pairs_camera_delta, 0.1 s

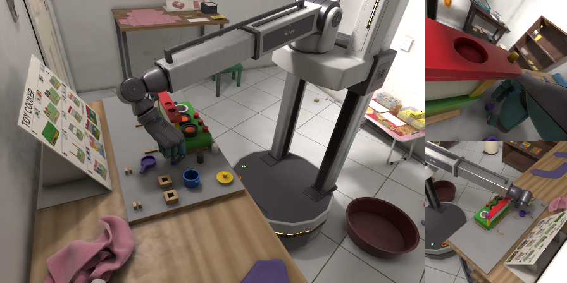R -123 45 891, -4 79 61, 91 28 -30, 29, tips 15 26 122, 24 70 123, 6 70 122, -8 31 78, -18 32 70. Base. Camera 1473, 4 -79 -61

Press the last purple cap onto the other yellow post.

position x=+0 y=+8 z=+7 rotation rx=+0.0 ry=+0.0 rz=+0.0 grip=-8 thumb thumb_x=+0 thumb_y=+4 thumb_z=+0 index index_x=+0 index_y=-3 index_z=+0 middle middle_x=+0 middle_y=-3 middle_z=+0 ring ring_x=+0 ring_y=+0 ring_z=-1 little little_x=+0 little_y=+0 little_z=+0
